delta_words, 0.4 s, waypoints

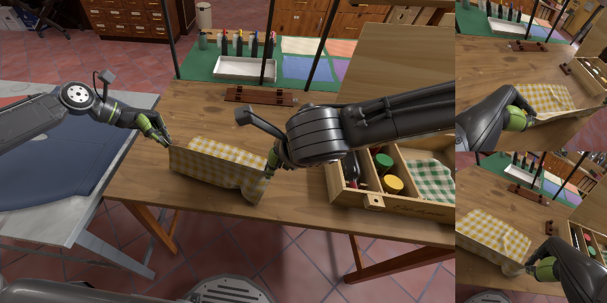R 96 389 261, -23 97 -9, 39 18 90, 0, tips 12 44 124, 19 50 125, 6 45 63, -10 43 56, -22 42 51. L -168 407 377, 65 59 -49, -37 -32 -87, 0, tips 9 -41 124, 17 -50 125, 6 -45 63, -10 -43 56, -22 -42 51. Base. Head 8 50. Camera 530, 0 77 64, 100 0 0

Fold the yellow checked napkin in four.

R left 1 down 3 near 3 tipaway 0t505516493i500484492m500499501r500500500l501499501 L left 2 down 4 near 2 tipaway 0 open 1t507481494i504517493m500500500r500500500l500500500 B500500500 E500500
